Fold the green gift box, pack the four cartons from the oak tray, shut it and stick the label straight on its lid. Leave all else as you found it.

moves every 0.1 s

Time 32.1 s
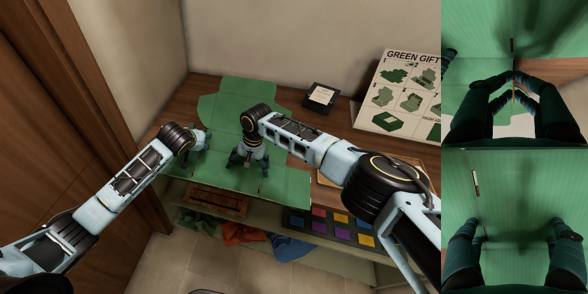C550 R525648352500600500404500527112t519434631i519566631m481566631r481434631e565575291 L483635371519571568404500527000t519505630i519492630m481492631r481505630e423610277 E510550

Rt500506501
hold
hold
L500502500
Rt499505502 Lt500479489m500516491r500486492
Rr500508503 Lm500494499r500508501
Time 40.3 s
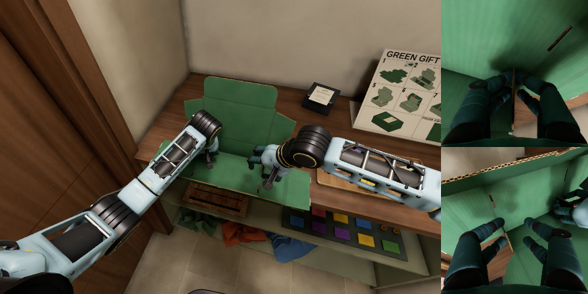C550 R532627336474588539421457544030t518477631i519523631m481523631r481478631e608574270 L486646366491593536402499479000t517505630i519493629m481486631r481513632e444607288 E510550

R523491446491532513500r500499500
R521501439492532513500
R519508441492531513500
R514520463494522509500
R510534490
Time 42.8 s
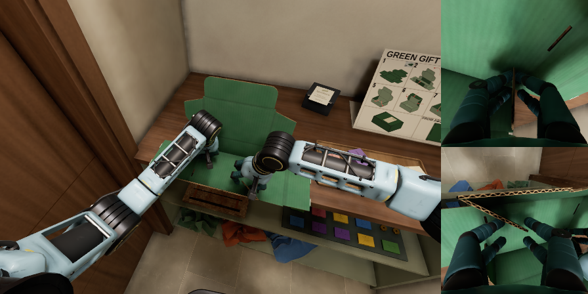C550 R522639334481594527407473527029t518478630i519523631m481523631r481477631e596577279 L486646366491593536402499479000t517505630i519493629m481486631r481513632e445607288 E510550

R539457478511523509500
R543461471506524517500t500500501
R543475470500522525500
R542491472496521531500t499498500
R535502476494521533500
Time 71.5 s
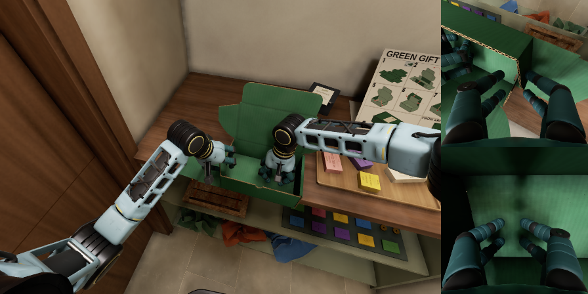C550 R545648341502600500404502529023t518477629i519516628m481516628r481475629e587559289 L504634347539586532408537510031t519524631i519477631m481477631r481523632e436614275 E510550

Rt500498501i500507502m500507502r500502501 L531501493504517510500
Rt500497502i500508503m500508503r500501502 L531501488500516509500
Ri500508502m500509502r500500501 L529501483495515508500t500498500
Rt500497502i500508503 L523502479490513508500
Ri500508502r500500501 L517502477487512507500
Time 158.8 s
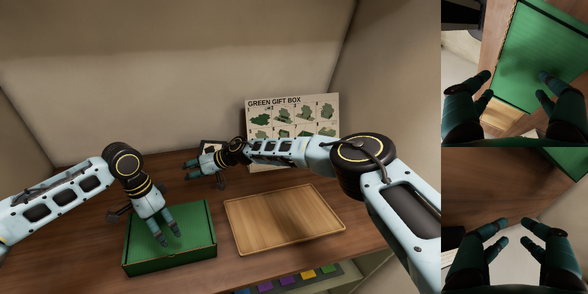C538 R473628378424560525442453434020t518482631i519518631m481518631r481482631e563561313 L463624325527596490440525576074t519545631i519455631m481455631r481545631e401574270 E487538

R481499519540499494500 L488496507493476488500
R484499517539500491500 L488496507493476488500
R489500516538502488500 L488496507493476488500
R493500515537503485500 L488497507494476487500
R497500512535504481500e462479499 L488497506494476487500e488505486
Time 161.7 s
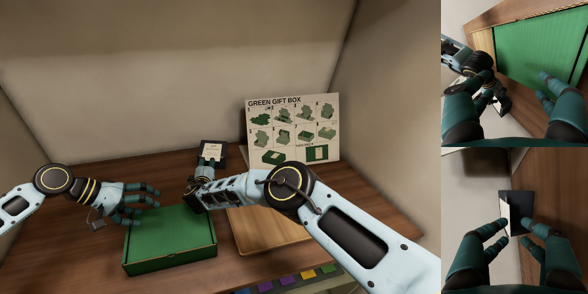C538 R489637394509533594497594467020t518482631i519518631m481518631r481482631e535572308 L450620335570569519432572488074t519545631i519455631m481455631r481545631e387580252 E487538

R504499517e496516494
R505499525t500506500m500496500e493523490 Lt500494500i500505500m500505500
R506500525t500506500i500495500m500496500r500505500e490525487 Lt500495500i500505500m500505500r500495500
R505500517501499500500t500506500i500495500m500496500r500505500 L502500499t500495500i500505500m500505500r500495500
Rt500506500i500495500m500496500 Lt500495500i500505500m500505500r500495500
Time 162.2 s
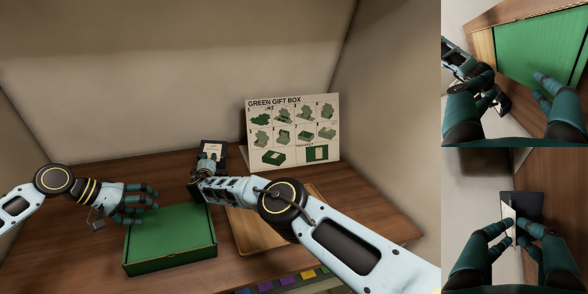C538 R490637404508533594497595467003t518492632i519511631m481512631r481489631e533579305 L450620335570569519432572488058t519536631i519462631m481462631r481538631e387581251 E487538

R502499501t500505499i500495500m500496500r500505500 Lt500495500i500505500m500505500r500495500
R503498499500500500500t500500499i500495500m500496500r500505500 Lt500495500i500505500m500505500r500495500
R503489499498500500500i500495500m500496500r500505500 Lt500495500i500505500m500505500r500495500
R502477498496500501500m500496500r500501500e518482514 Lt500495500i500505500m500505500r500495500
R499465488495499501500t500505498i500494497m500495498r500506497e531470519 Lt500495500i500505500m500505500r500495500
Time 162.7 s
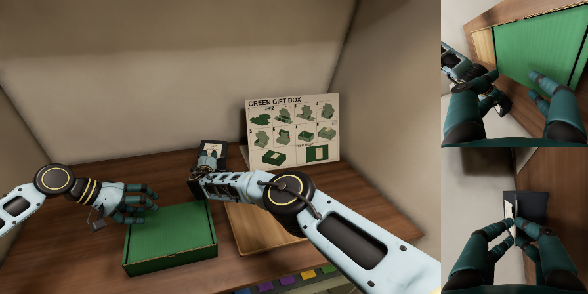C538 R491633404508535593497594465000t518492631i519507632m481508631r481493632e535577307 L451620335570569519432572488044t519529631i519469631m481469631r481532631e388581251 E487538

R496460473495497501500t500514494i500481489m500482490r500520489e538463519 Lt500495500i500505500m500505500r500495500
R491465454497495500500t500521488i500469478m500470480r500531479 Lt500495500i500505500m500505500r500495500
R489477443498494500500t500523486i500466475m500467476r500533476 Lt500495500i500505500m500505500r500494500
R487488437499494500500i500467475 Lt500495500i500505500m500505500r500494500
R486492436500493500500 Lt500495500i500505500m500505500r500494500
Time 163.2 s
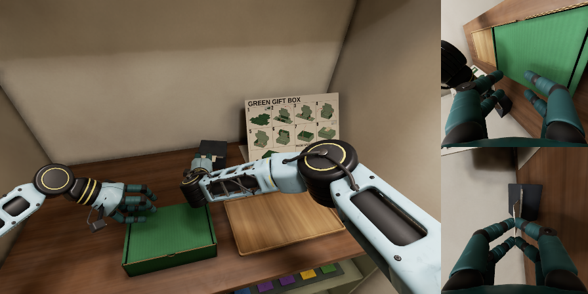C538 R486622384501539592500592461000t518495630i519505631m481506630r481496630e549564313 L450620335570569519432572488030t519521631i519475631m481475631r481524631e387581252 E487538

R486493435500493500500 Lt500495500i500505500m500505500r500494500
R486493435501493500500e502492501 Lt500495500i500505500m500505500r500494500
R486493434501494500500e496494500 Lt500495500i500505500m500505500r500494500
R486493434501494500500e491496499 Lt500495500i500505500m500505500r500494500
R486493434500494500500e490498499 Lt500495500i500505500m500505500r500494500
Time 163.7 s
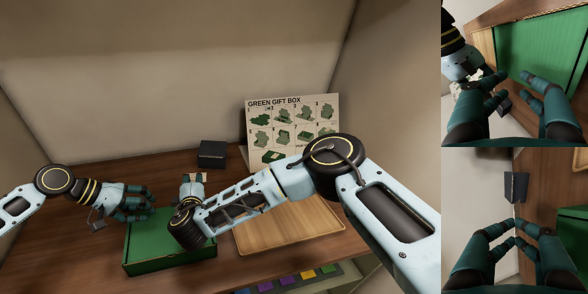C538 R480620356491538592504593462000t518495630i519505631m481506630r481496630e551562314 L450620335570569519432572488015t519514631i519482631m481482631r481516631e387581252 E487538

R486493435500493500500 Lt500495500i500505500m500505500r500494500
R486494435500493500500 Lt500497500i500505500m500505500r500495500
R486495435501493500500 Li500505500m500505500
R487503438501494500500 Lt500498499i500503499m500503499r500496499
R489512445500495500500 Lt500494498i500507497m500508497r500491497
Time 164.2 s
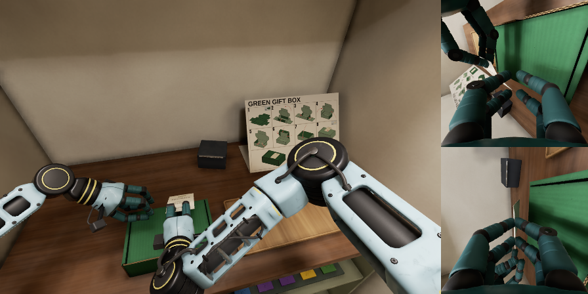C538 R473619330482537591507593463000t518495630i519505631m481506630r481496630e544562313 L450620335570569519432572488004t519509631i519489631m481489631r481510631e387581252 E487538

R493518463500497500500 Lt500501500i500502500m500502500r500499500
R497520480 Lt500502501r500502501
R500518492496499499500 Lt500503501r500504501
R501517495492499498500
R502514496488500498500
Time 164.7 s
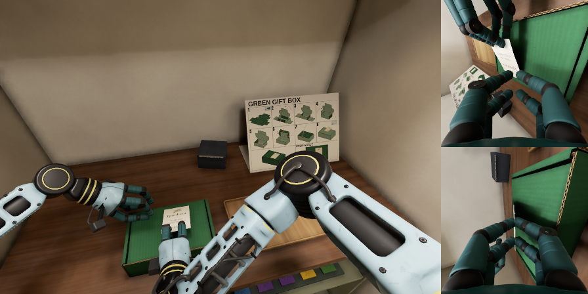C538 R472626322481541589509591460000t518495630i519505631m481506630r481496630e539568311 L450620335570569519432572488003t519510631i519490631m481490631r481510631e387581252 E487538

R502512497485500497500
R502509498483500497500
R501508499483500497500
R501505499488500498500
hold
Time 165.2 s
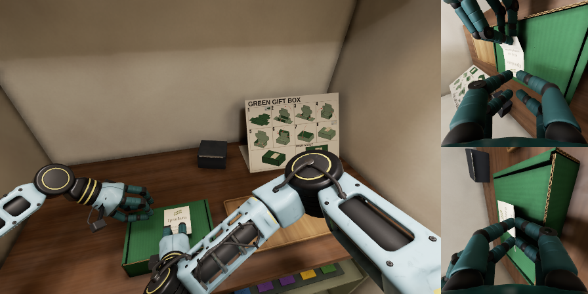C538 R472631321483561578513579441000t518495630i519505631m481506630r481496630e544569312 L450620335570569519432572488003t519510631i519490631m481490631r481510631e387581252 E487538

hold
hold
hold
L501499499
R502500499
hold
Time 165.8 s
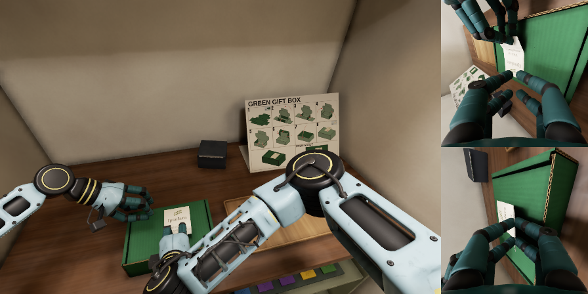C538 R472631321483561577513579440000t518495630i519505631m481506630r481496630e544569312 L450620335570569519432572488003t519510631i519490631m481490631r481510631e387581252 E487538

hold
R502499497 L515504502
R503499495e498497500 L529509505
R503499494 L539513507
L541515508
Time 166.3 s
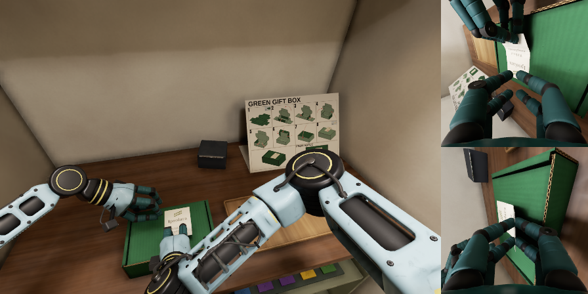C538 R473631321483561577513579440000t518495630i519505631m481506630r481496630e544568312 L456622336570569519432572488003t519510631i519490631m481490631r481510631e391582255 E487538

R501500498 L538520507500500500500
L532524506
L521521503
L511516501
L503511500
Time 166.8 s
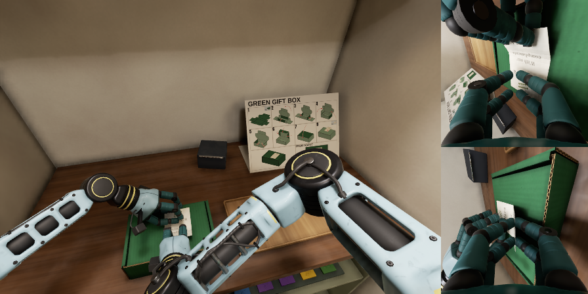C538 R473631320483561577513579440000t518495630i519505631m481506630r481496630e543568312 L469631339570569518432572488003t519510631i519490631m481490631r481510631e397587260 E487538

L501509499
L501509499
L501509499t500503501
L502508499t500505502
Lt500507503r500505502
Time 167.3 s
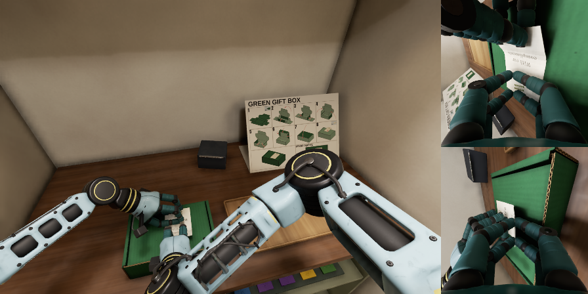C538 R473631321483561577513579440000t518496630i519505631m481506630r481496630e544568312 L469634340570569519432572488000t519504628i519490631m481490631r481505629e398588260 E487538

Lt500509504r500507503
Lt500510505r500508504
Lt500512505r500509504
Lt500513505r500510504
R501500500 Lt500514505r500511504
Lt500515505r500512504
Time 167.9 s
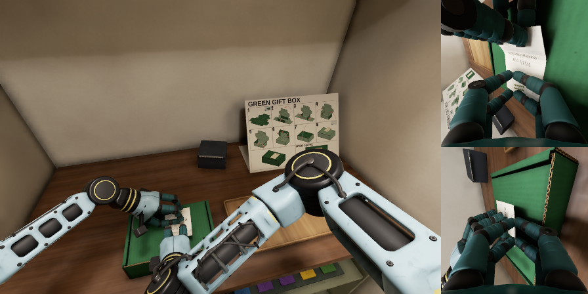C538 R473631321483561577513579440000t518496630i519505631m481506630r481496630e544568312 L469633340570569519432572488000t519504629i519490631m481490631r481506629e398588261 E487538

Ri500468476m500468475 Lt500516505
Lt500517506r500513505
Rt500513493i500479488m500479488r500521488 L502508499t500517506r500513505
Rt500502499i500496498m500496498r500504498 L502509499t500518506r500514505
Rt500498500i500502500m500502500r500498500 L502510499t500519505
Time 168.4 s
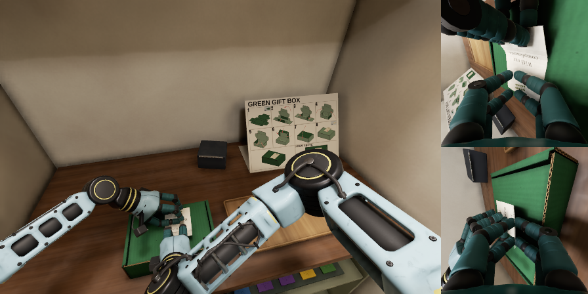C538 R473632321483561577513579440000t518495630i519506631m481506630r481495630e543568313 L469633340570569519432572488000t519506630i519490631m481490631r481507630e398588261 E487538

Rt500495500i500505500m500505500r500495500 Lr500514504
R501498500t500491500i500510500m500508500r500490500 Lt499520505r500515504
R501495500t500488501i500513500m500512500r500487500 Lt499521506
R501493499500498500500t500491501i500512499m500508500r500490500 Lt499522506r500516505
R502494497500493500500i500509498r500495500 L502511499500501501500r500517505
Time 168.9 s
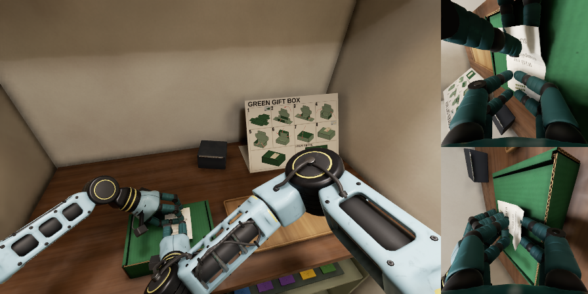C538 R472631321483561577513579440020t518483631i519519632m481518631r481483631e544568313 L469633340570569519432573487000t519506630i519490631m481490631r481507630e398588261 E487538

R503496495500487500500t500499500i500504498 Lt499523506
R504497493500484499500m500499500 Lt499524506r500518505
R504497492499485499500i500500499 Lt499525506
R504498491499490499500i500498499 Lr500519505
R504498491i500497499 Lt499526506
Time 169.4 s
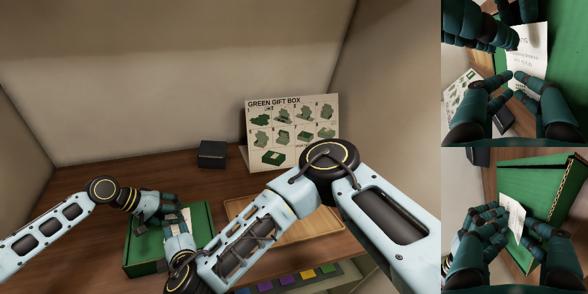C538 R473630320469561573524579444025t518482631i519523631m481518631r481482631e550564314 L469633340570569518432572488001t519507630i519490631m481490631r481508630e398588261 E487538

R504498490 Lt499527506r500520505
R505497487i500497499
R506498487i500498500 Lt499527506
R507499487 Lt500527505r500519505
R505499490 Lt500528505
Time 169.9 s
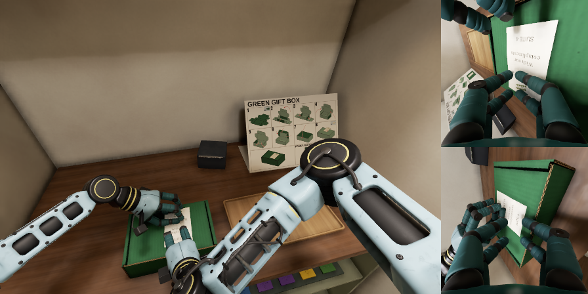C538 R475629315468561572525579444021t518482631i519519630m481518631r481482631e550564315 L469633341570569518432572488002t518508630i519490631m481490631r481509631e398588262 E487538

hold
Lr500519505
Lt500528505
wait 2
Lt500528505
R500501502
R499502503 Lt500529506
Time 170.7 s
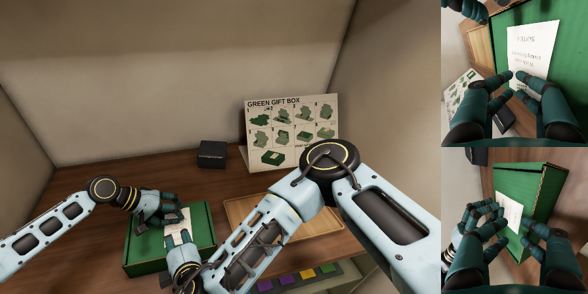C538 R475629313468561572525579444021t518482631i519519630m481518631r481482631e549564315 L469632341570569519432572488003t518509631i519490631m481490631r481510631e397588262 E487538

hold
hold
Lt500529505
hold
hold
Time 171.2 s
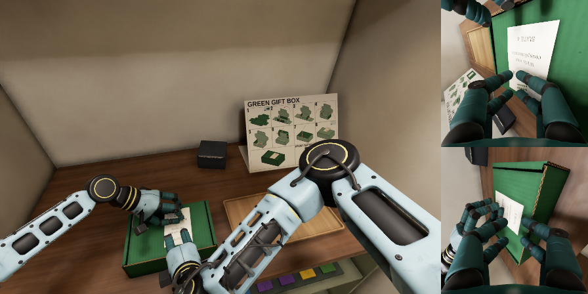C538 R475629314468561572525579444021t518482631i519519630m481518631r481482631e549564315 L469632341570569518432573488003t519510631i519490631m481490631r481511631e397588262 E487538

R508497502501500501500t500488500i500511500m500512500r500488500 L500506499
R518493505503500502500t500480500i500519500m500520500r500480500 L501499498r500517504
R531489513505501502500 L502496492499500501500
R538486521507501503500i500512500m500512500r500488500 L502496484498499500500
R541485529507502503500 L503500474t500521502r500509501
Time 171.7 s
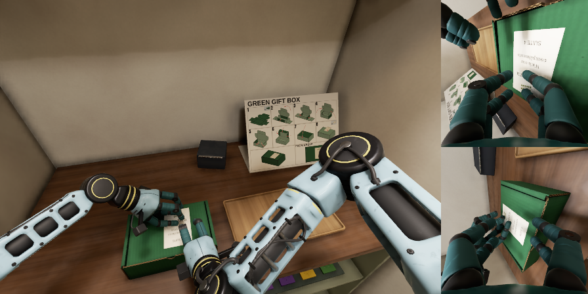C538 R485625318467556576523583449058t518463631i519536631m481536631r481463631e558561314 L470629337570569518432572486015t518522634i519490631m481490631r481521634e396587260 E487538

R541485534507502503500 L505505469t501516502r500504501
R540485537506502502500 L505510475t501511501r500499500
R539486538506502502500e557492486 L504513485t501493497i500505498m500505498r500487496
R539486539506501502500e563504479 L502515493t501484494i500511495m500511495r500479492
R540487540506501502500e566513472 L502515497t501482493i500516492m500516492r500476489e502504499
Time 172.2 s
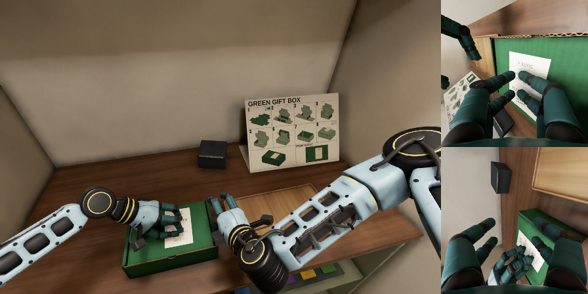C538 R502619334466548581519587455060t518462631i519538631m481538631r481462631e582555310 L471633330570569518432572486000t518510630i519496629m481496629r481509630e393588255 E487538

R541486539507501503500e559510468 Lt500485494i500516492m500516492r500479490
R539486537507502503500e552511467 Lt500491496i500512493m500513493r500485492
R531490529506502502500 L501498498t500493497i500511494m500511494r500488494
R521493521504501501500 L501493498t500495498i500509496m500510495r500489495
R511496511 L502490496i500508497m500509496r500491496
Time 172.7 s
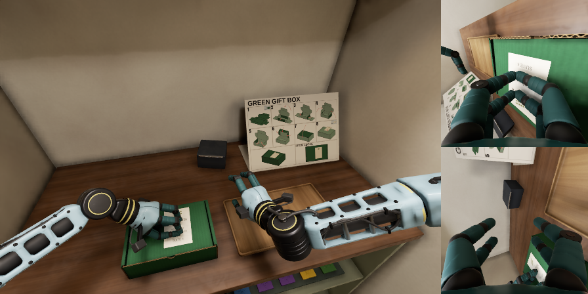C538 R514614347467542585516591461060t518462631i519538631m481538631r481462631e602559298 L471632330570569518432572486000t518507629i519496628m481496629r481507629e392588255 E487538

L502489492t500503502i500494503m500494502r500503502
L503494487
L503500485m500495502
L502506488
L501508493r500501500
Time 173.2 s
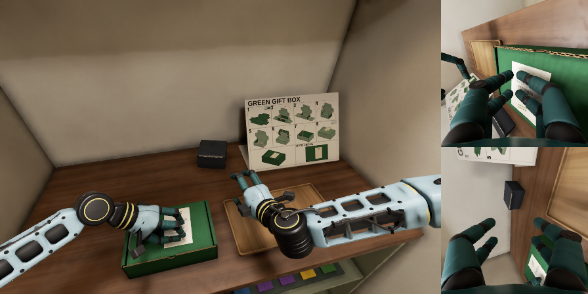C538 R515613348466541585515591462060t518462631i519538631m481538631r481462631e603558297 L472631326570569518432572486003t518510631i519491631m481490631r481509631e391587253 E487538

L500509497i500499500
L500509499
hold
Lr500502501
Lr500504502
Lt500504502r500505502
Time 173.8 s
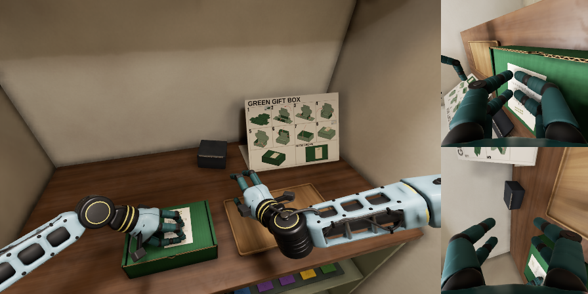C538 R515613348466541585515591462060t518462631i519538631m481538631r481462631e603559297 L472633326570569518432572486001t518507630i519490631m481490631r481506630e391588252 E487538

Lt500505502r500506502
Lt500505503r500507503
Lt500506503
Lt500507503r500508503
R501499498 Lr500508503
Lt500507503r500509503
Lt500508503
Lr500510503
Lt500509503r500510503
hold
Lr500511503
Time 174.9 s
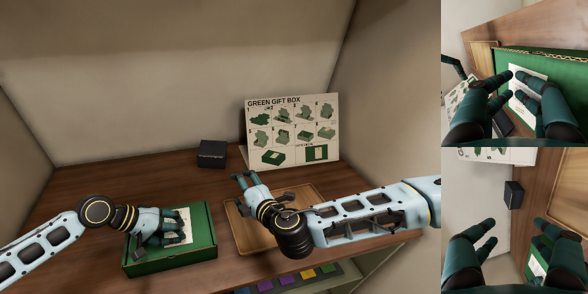C538 R516613348466541585515591462060t518462631i519538631m481538631r481462631e603559297 L472633326570569518432572486002t518508631i519490631m481490631r481508630e391588253 E487538

L498494501500500501500t500522502i500489500m500489500r500524502
L492474503500500502500t500530500i500482500m500482500r500534500
L480459508499499505500t500533499r500535499e492477505
L466454514499499507500t500525497r500527497e491472506
L455456519499500509500t500500499r500500499
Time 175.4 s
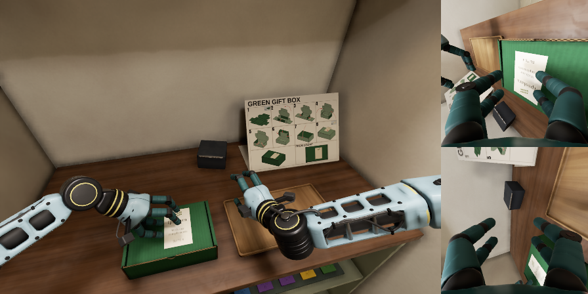C538 R516614348466541585515591462060t518462631i519538631m481538631r481462631e603559297 L467623328567572518429569485051t519541631i519474631m481474631r481541631e389583253 E487538

L449461522499500511500t500489501r500488501
L454468520499500510500t500486501r500485501
L466476515499500508500
L479485509t500496500
L490492504
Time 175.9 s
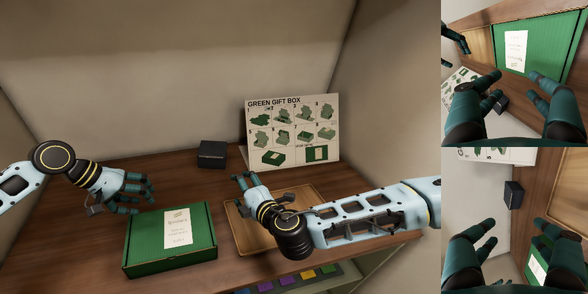C538 R516614348466541585515591462060t518462631i519538631m481538631r481462631e603559297 L449611335558580516421560484040t519529631i519472631m481472631r481529631e388575256 E487538

hold
hold
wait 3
L499499499
hold
hold
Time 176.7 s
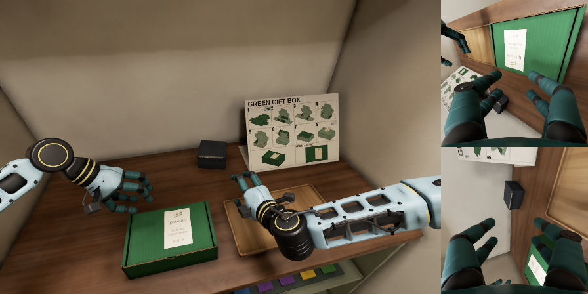C538 R516614348466541585515591462060t518462631i519538631m481538631r481462631e603559297 L448610336557581516421559484040t519528631i519472631m481472631r481529631e388575256 E487538

hold
L500500499
hold
hold
hold
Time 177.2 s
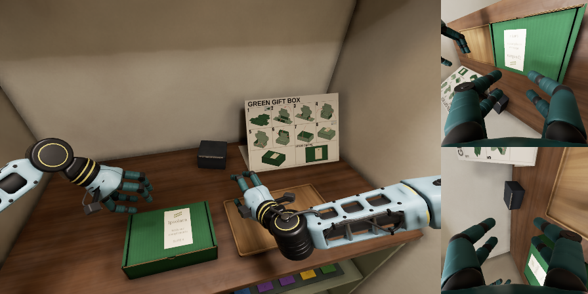C538 R516614348466541585515591462060t518462631i519538631m481538631r481462631e603559297 L448610336557581516421559484040t519528631i519472631m481472631r481529631e388575256 E487538

hold
